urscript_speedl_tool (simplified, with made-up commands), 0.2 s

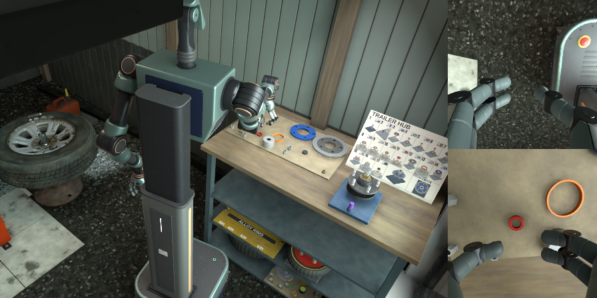R 277 1088 1634, 0 100 0, 78 0 -62, 42, tips 0 -30 129, 12 29 131, -12 29 131. L -375 1434 1396, -12 99 4, 86 12 -49, 30, tips 0 24 145, 12 -23 147, -12 -23 147. Base. Camera 2028, 4 62 79, 100 -6 0

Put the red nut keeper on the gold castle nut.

right: speedl(in_tool([0.000, 0.002, 0.000, 0.00, 0.00, 0.00]), a=5)
right: rq_move(170)
right: set_thumb([0.000, 0.000, 0.000])
right: set_index([0.000, 0.000, 0.000])
right: set_middle([0.000, 0.000, 0.000])
left: speedl(in_tool([0.000, 0.002, -0.002, 0.00, 0.00, 0.00]), a=5)
left: rq_move(195)
left: set_thumb([0.000, 0.000, 0.000])
left: set_index([0.000, 0.000, 0.000])
left: set_middle([0.000, 0.000, 0.000])
set_base([-0.063, -0.042, 0.21])
